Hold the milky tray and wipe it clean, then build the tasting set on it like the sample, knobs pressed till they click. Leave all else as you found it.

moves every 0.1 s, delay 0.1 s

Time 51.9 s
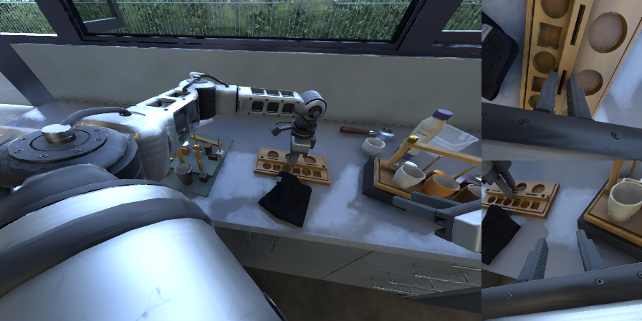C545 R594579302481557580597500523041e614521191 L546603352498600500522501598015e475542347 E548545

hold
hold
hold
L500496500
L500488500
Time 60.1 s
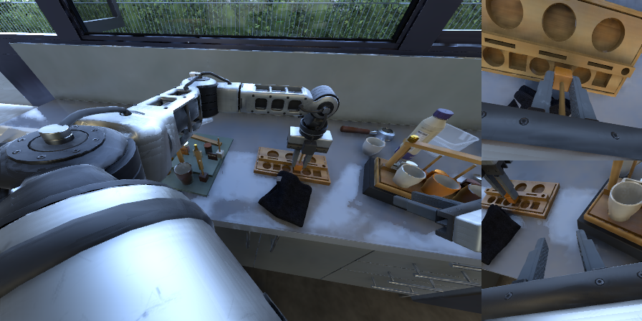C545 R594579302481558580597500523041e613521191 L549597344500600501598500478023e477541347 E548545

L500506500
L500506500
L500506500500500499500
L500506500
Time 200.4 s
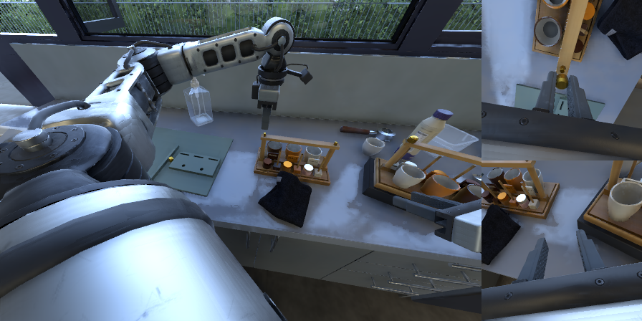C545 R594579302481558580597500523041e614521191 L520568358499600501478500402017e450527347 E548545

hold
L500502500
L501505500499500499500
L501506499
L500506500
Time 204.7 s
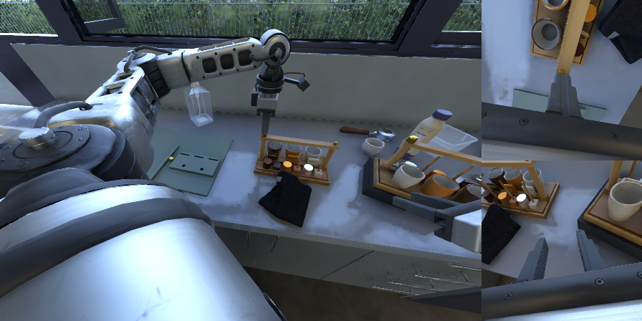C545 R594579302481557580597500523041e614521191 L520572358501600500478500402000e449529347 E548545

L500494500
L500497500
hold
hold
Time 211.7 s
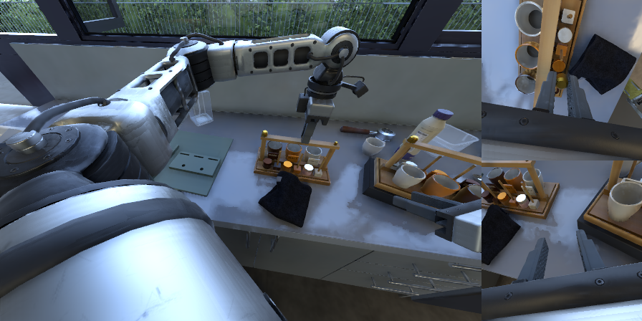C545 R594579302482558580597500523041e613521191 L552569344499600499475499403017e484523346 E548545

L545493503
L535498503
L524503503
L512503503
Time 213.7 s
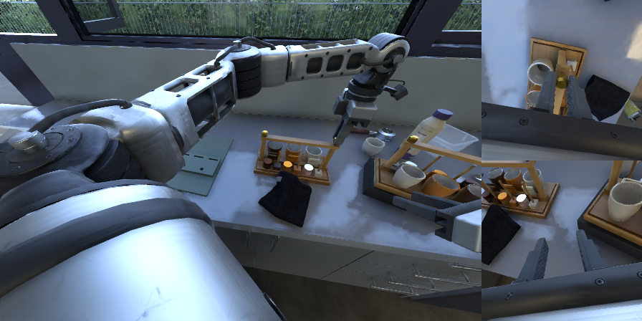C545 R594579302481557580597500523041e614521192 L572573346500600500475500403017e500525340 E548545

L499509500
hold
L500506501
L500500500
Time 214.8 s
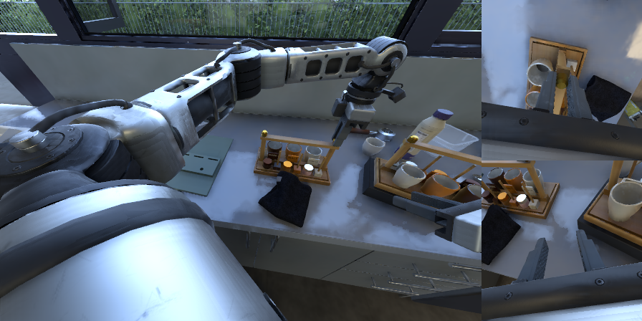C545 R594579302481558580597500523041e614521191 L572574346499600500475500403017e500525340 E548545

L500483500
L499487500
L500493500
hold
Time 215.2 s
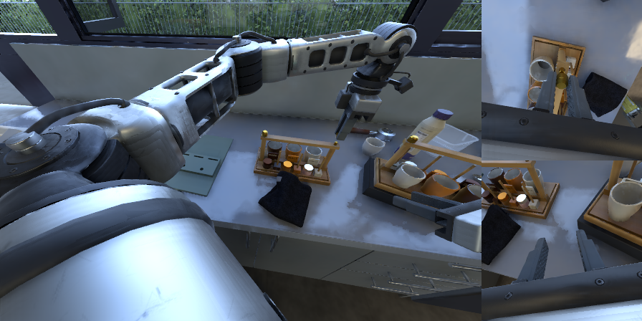C545 R594579302481557580597500523041e614521191 L572568346500600500475500403017e501522340 E548545

hold
hold
L500501500500500501500
L500503500500500502500
L500505500501500503500
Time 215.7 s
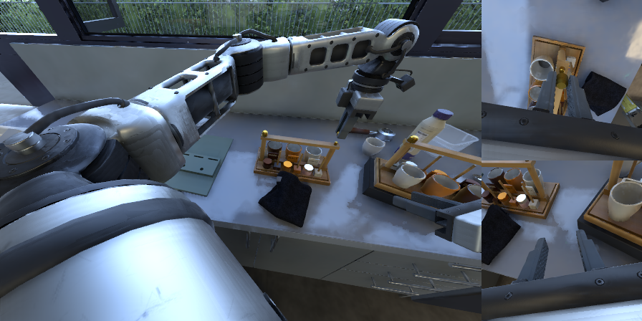C545 R594579302481558580597500523041e614521191 L572568346499600500475499403017e501522339 E548545

L500506500
L500505500
L500505500
L500505500
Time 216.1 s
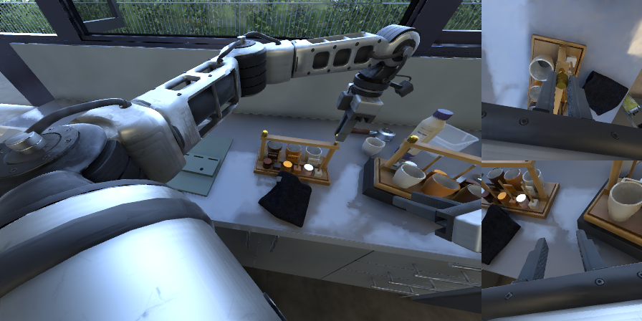C545 R594579302481558580597500523041e613521191 L572570346496600501475500403017e502523339 E548545

L500505500
L500505500
L500505500
L500505500
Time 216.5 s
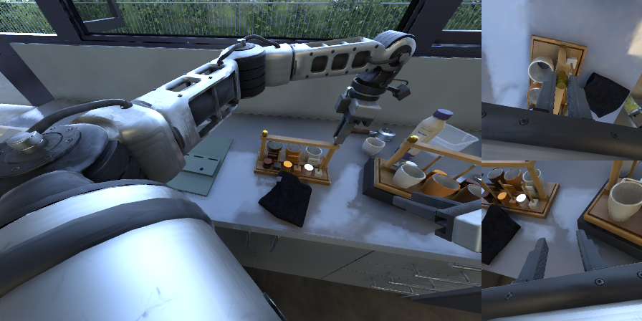C545 R594579302481558580597500523041e614521191 L572573346497600501475500403017e502524339 E548545

L500505500
L500505500
L500504500
L500504500
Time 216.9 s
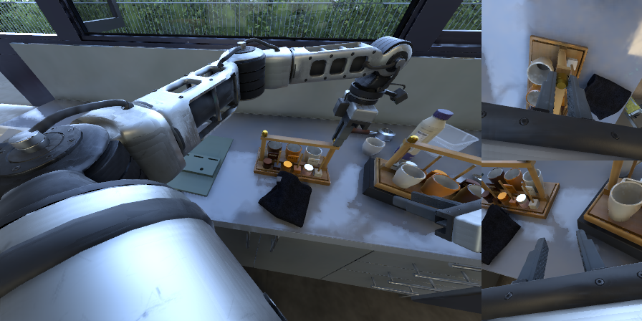C545 R594579302481557580597500523041e614521191 L572574346497600501475500403017e502525339 E548545

hold
hold
L500496500
L500487500
L500482500
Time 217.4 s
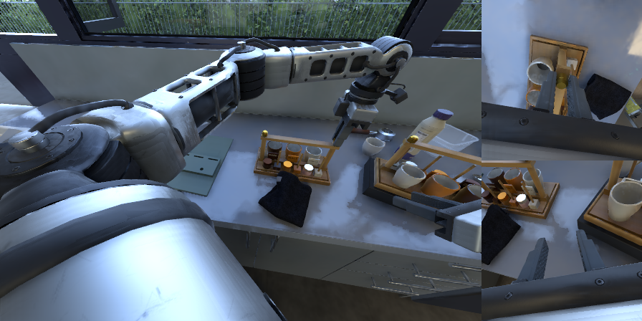C545 R594579302481558580597500523041e613521191 L572572346497600501475500403017e502524339 E548545

L500484500
L500491500
hold
hold
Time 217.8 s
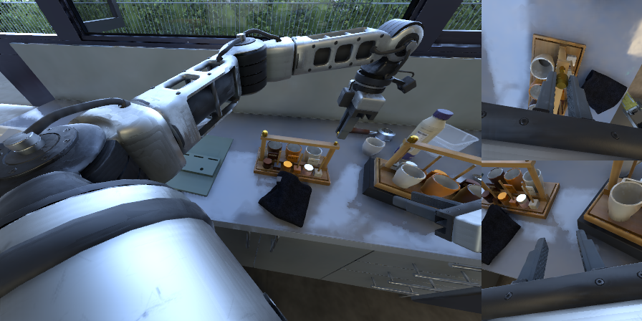C545 R594579302481558580597500523041e613521191 L572568346497600501475500403017e502522338 E548545

hold
L500501500500500503500
L500502500501500507500
L501503500503500510500
L501503500503500511500
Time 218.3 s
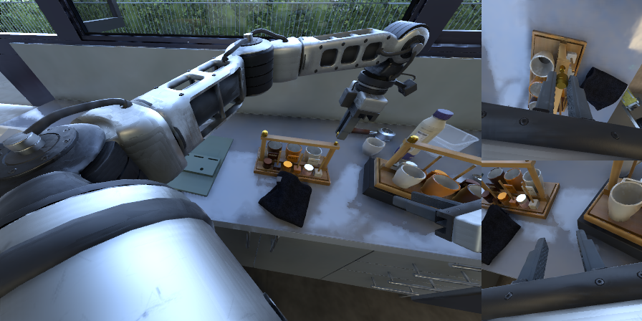C545 R594579302481558580597500523041e613521191 L572569346488599502475499403017e507521335 E548545

L500503500502500508500
L500504500
L500506500501500501500
L500506500
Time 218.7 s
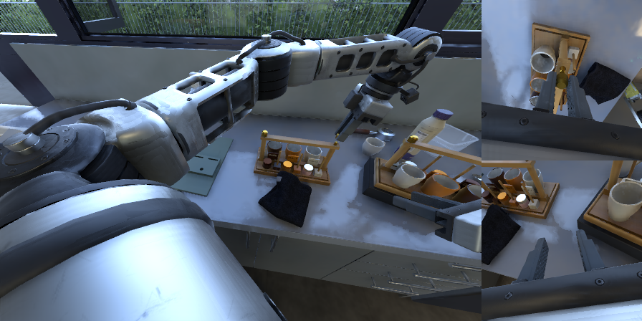C545 R594579302481558580597500523041e614521191 L572570346480598505475500403017e512522332 E548545

L500506500
L500505500
L500505500
L500505500
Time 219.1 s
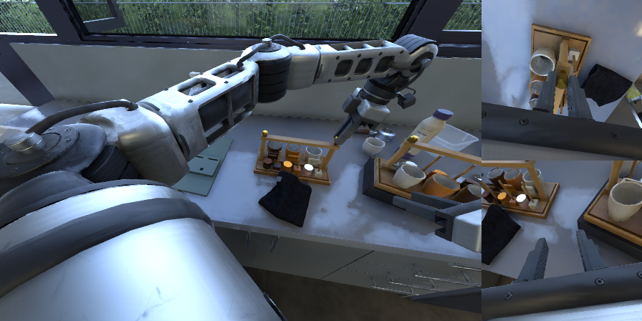C545 R594579302481558580597500523041e614521191 L572573346480598505475500403017e512523332 E548545

L500505500
L500505500
L500504500
hold
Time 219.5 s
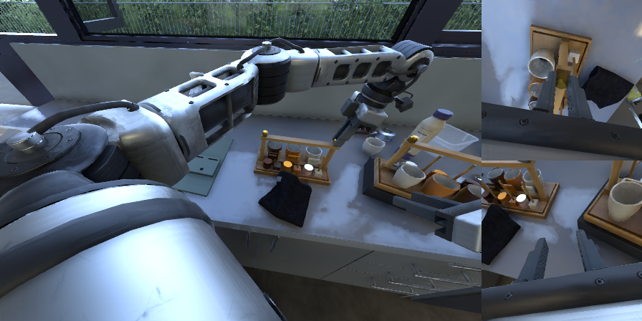C545 R594579302481558580597500523041e613521191 L572575346480598505475500403017e512524332 E548545

hold
hold
L500500500500500500512
hold
hold
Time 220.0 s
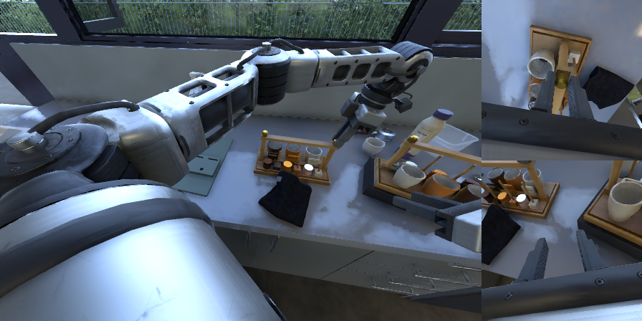C545 R594579302481558580597500523041e613521191 L572575346480598505475500403029e512524332 E548545

hold
L500496500
L500488500
L500487500499500497500
L500493500498500491500
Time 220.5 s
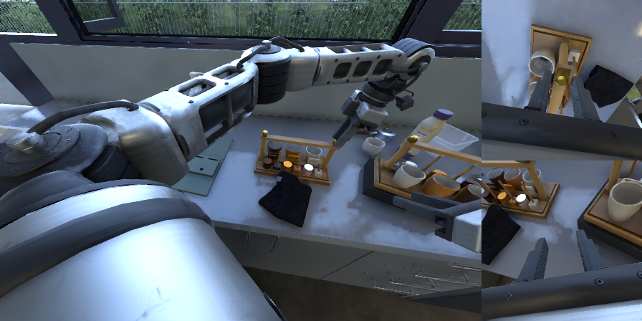C545 R594579302481557580597500523041e613521191 L572572346481598505475500403029e511522333 E548545

L499499501497500488500
L499501501497500487500
L500500500498500490500
hold
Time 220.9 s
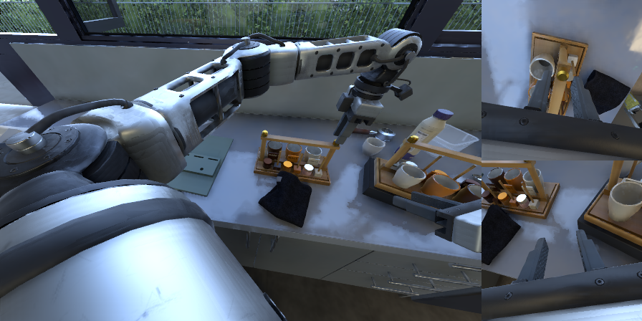C545 R594579302481557580597500523041e614521191 L572571346498600501475500403029e501524340 E548545

L500500499499500499500
hold
L500500501500500500471
hold
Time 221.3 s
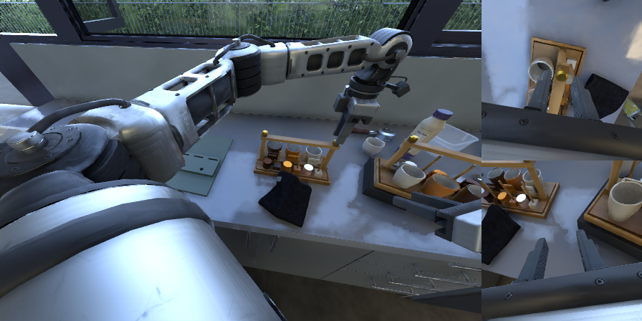C545 R594579302481558580597500523041e614521191 L572571346500600500475500403029e500524340 E548545

L500500500
hold
L500502500
L500505500
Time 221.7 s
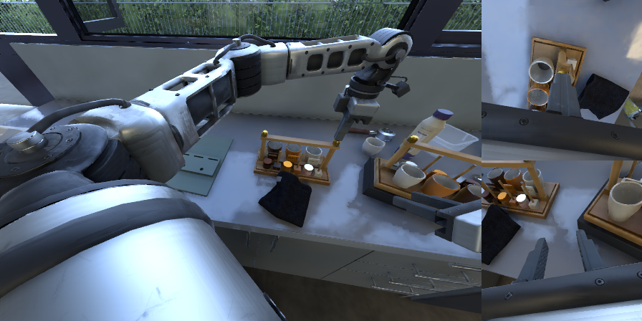C545 R594579302481558580597500523041e614521191 L572571346500600500475500403000e500524340 E548545

L500507500
L500506500
L499509500
L499511500
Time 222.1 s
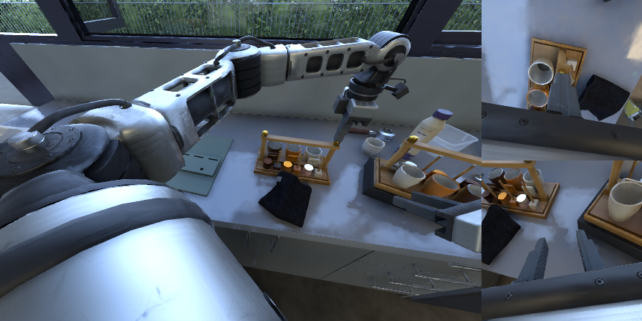C545 R594579302481557580597500523041e614521192 L572572346501600500475501403000e500525340 E548545

L499512501
hold
L500506500
L500498500
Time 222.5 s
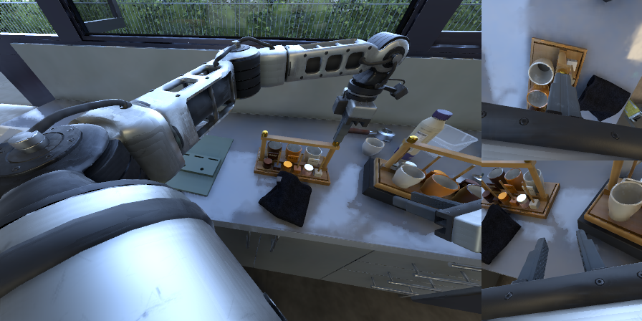C545 R594579302481557580597500523041e614521192 L572572346501600500475500403000e500525340 E548545

L500493500
L500493500
hold
hold
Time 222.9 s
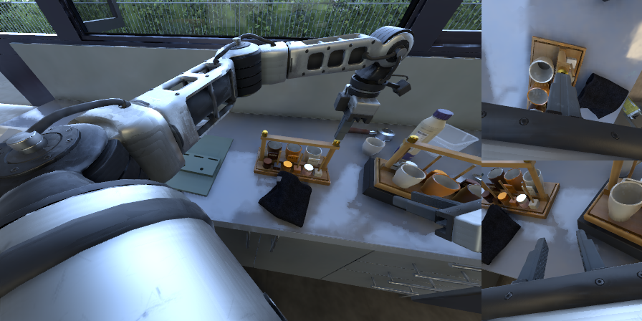C545 R594579302481558580597500523041e613521191 L572570346500600500475500403000e500524340 E548545

hold
L490491490500500500511
L479483480500500500526
L473481474
L470484471499500500515
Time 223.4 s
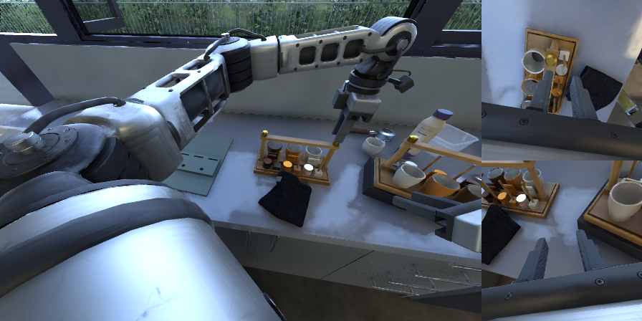C545 R594579302481557580597500523041e614521191 L564565339500600500475500403026e493521343 E548545

L469486469
L469487469500500500513
L470488471
L473490474499500501506
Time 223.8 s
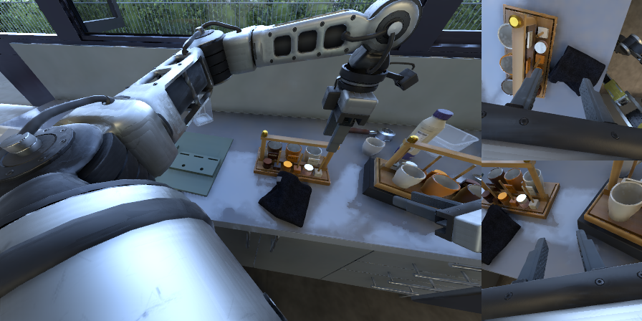C545 R594579302481557580597500523041e614521191 L551559326501600501475501403054e483520346 E548545

L479492479
L485494485
L491497492
hold
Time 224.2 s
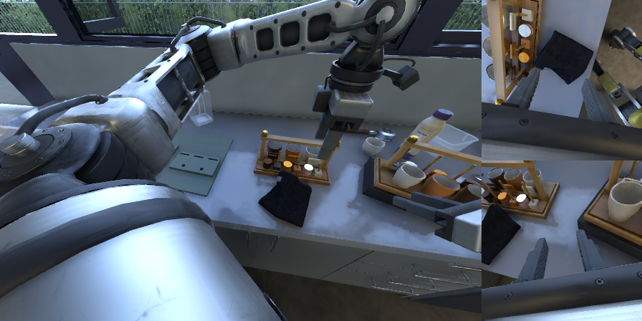C545 R594579302481557580597500523041e614521191 L544557319500600500475500403060e479519347 E548545

hold
hold
hold
hold
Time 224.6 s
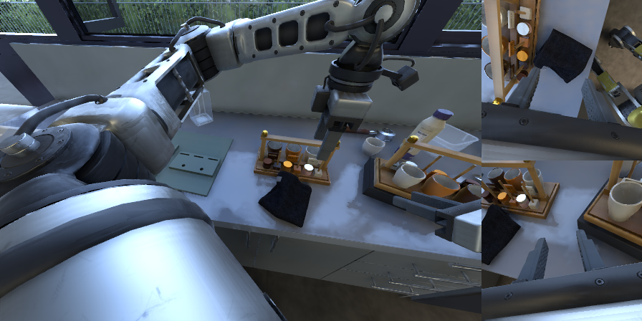C545 R594579302481558580597500523041e614521191 L544557319500600500475500403060e479519347 E548545

hold
hold
hold
hold
